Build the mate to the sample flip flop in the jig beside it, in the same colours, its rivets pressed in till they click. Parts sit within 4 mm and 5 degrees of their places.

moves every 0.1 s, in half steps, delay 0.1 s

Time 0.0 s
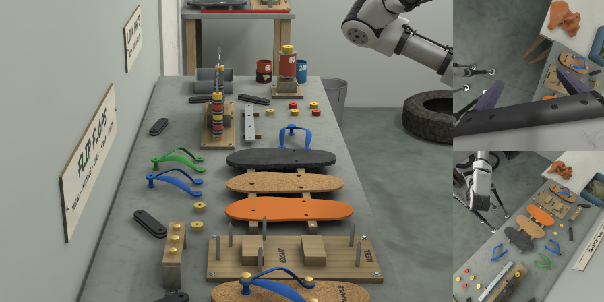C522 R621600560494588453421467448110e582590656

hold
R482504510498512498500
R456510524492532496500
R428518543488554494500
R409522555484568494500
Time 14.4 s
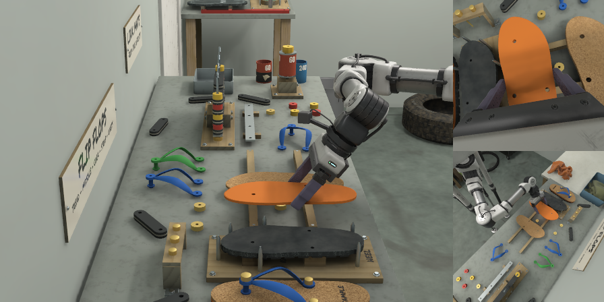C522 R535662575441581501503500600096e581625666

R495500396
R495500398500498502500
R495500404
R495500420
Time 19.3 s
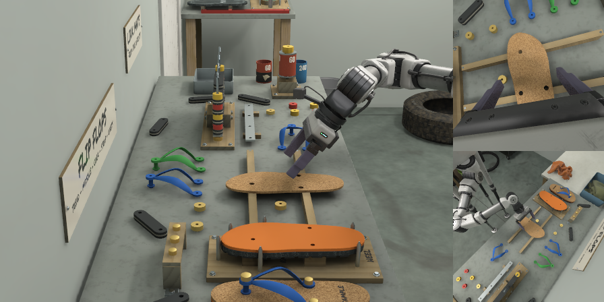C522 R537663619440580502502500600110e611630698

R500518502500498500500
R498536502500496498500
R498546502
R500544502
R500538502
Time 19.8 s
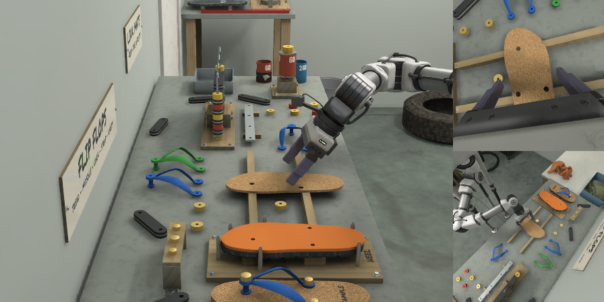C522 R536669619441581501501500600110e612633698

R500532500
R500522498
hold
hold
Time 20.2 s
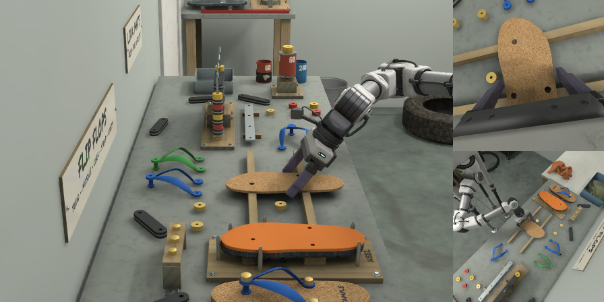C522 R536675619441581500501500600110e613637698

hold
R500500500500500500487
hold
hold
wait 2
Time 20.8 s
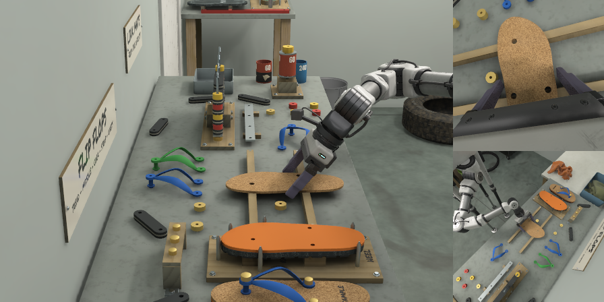C522 R536675619441581500501500600103e613637698

hold
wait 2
R500470500
R500442496
R498430466
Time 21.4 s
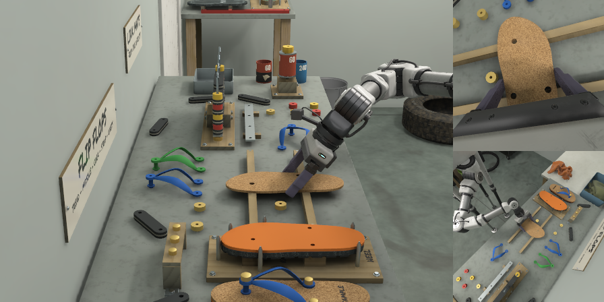C522 R536674619441581500501500600100e613636698

R497442432
R495464400
R495486386
R495498380
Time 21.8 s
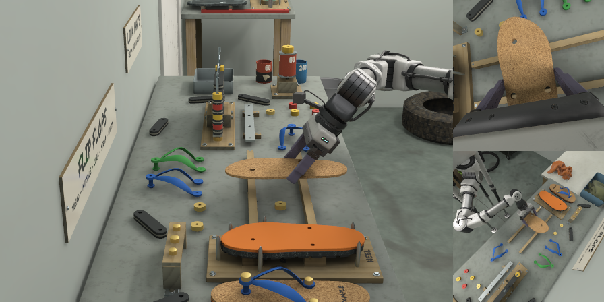C522 R536662608441581501501500600100e601629691

R495500380
R495500380498500500500
R497500380
R497500382
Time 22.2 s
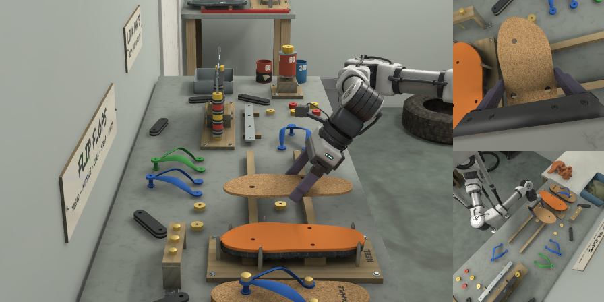C522 R535662583441581500501500600100e584627671

R497500382500500500500
R497500382
R497500386
R497500406
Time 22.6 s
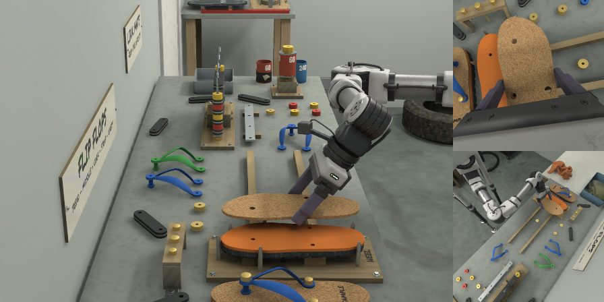C522 R534662560442581501501500600100e573626649

R497498430
R498498462
hold
hold
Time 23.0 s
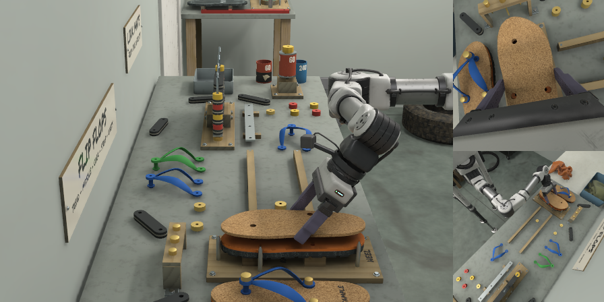C522 R533662544441581501501500600100e570625634

hold
hold
R500510500
R502520500
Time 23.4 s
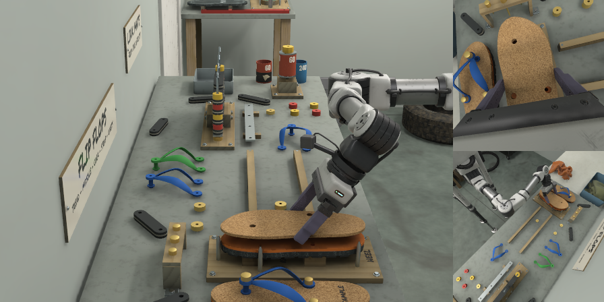C522 R533662544441581500501501600100e570625634

R502526500
R502522500
R500514500
R500506500
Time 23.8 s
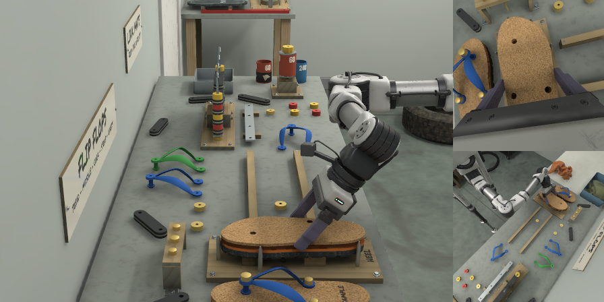C522 R534666544441581500501501600100e570627634

hold
R500500500
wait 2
R500500500500502500510
hold
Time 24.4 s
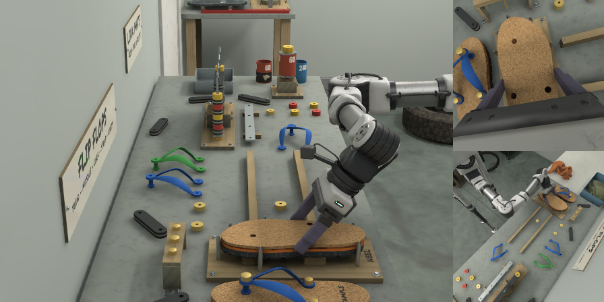C522 R534667544441581500501501600100e570627634

R500500500500500500500
hold
hold
hold
R500470500
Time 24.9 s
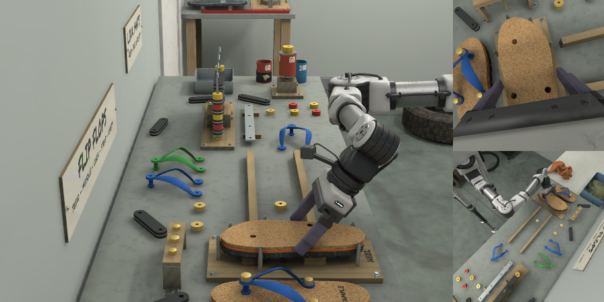C522 R534667544441581500501501600110e570627634

R500444508500502500500
R502440544500514500500
R505458584500528500500
R507478612500538500500
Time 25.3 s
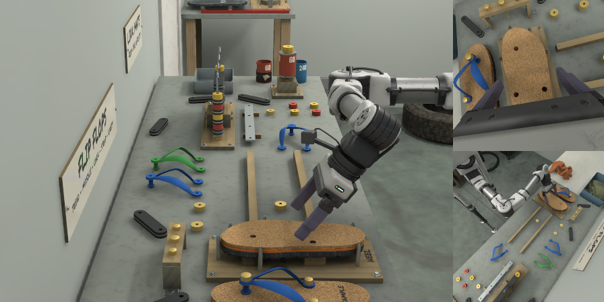C522 R534659547441581502505501600110e570623635

R507490620500540500500e527382576
R509500624502540500500e535360578
R509496630502544500500e543376574
R513502626500542498500e539446570
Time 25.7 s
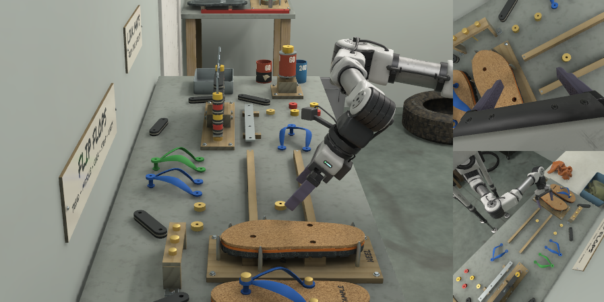C522 R535656570443581518531500595110e575607650

R509500624502542500500e537472570
R511500624502540500500
R511500622502540500497e543480568
R513500622500540500500e547480564
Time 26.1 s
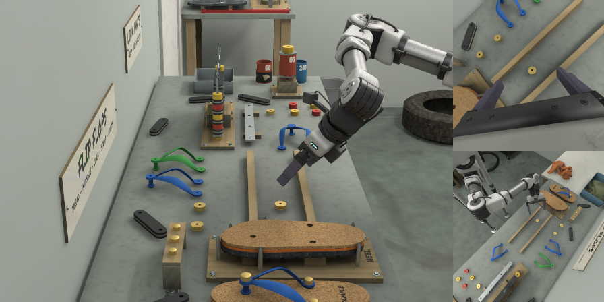C522 R537656596451581533557500582110e583599664

R511500622500542500500
R513500622500542500500
R513500622502540500500
R513498620502540500500
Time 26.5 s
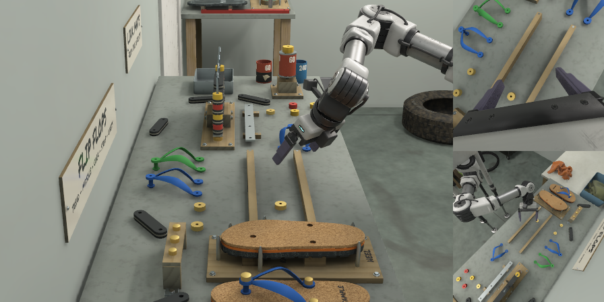C522 R540656620463581546578500563107e593597677

R513498620502540500500
R513500620502542500500e556468539
R513500620502542500500e556464533
R513498620502540500500e552476531
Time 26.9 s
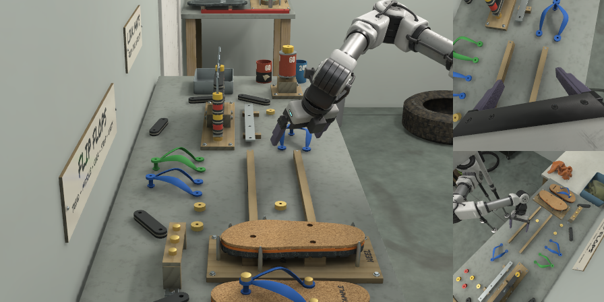C522 R543656645477580555592500539107e604595688

R515500618500540500500
R515500618500540500500
R515500618500540500500
R515506616502542500500
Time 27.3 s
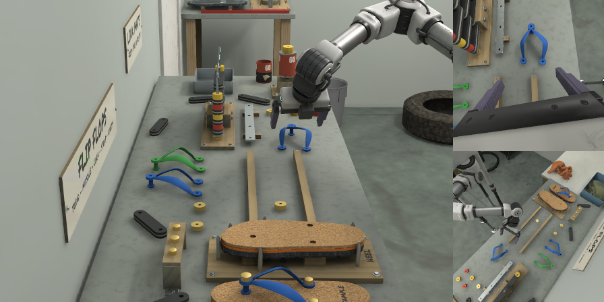C522 R545656669493580559599500511107e614592694

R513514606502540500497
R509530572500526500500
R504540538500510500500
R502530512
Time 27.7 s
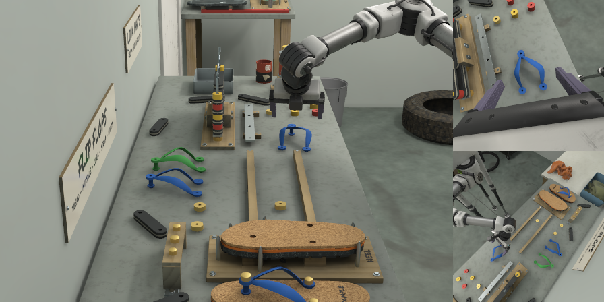C522 R548659689509580559599500485105e619594699

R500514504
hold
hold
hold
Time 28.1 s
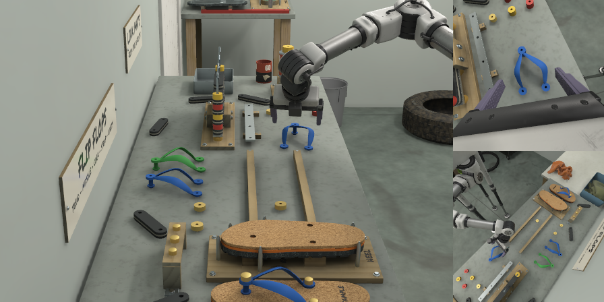C522 R548663691509580559599500485104e619596699

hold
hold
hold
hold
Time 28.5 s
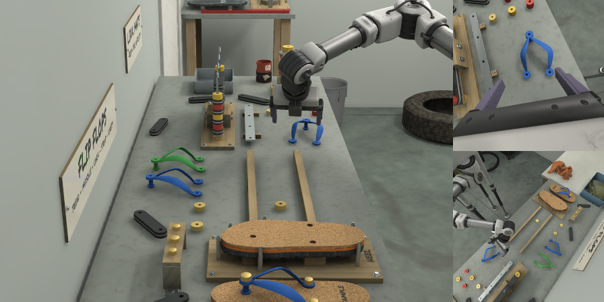C522 R548663691509580559599500485104e619596699

hold
hold
R514500518500506500500
R528500538500512500500
R543502558500516500500
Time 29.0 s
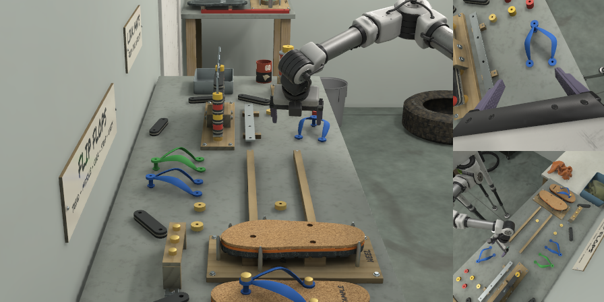C522 R549663692510580559599500484104e620596700

R547502564500516500500
R543502558500516500500
R530502542500512500500
R516502522
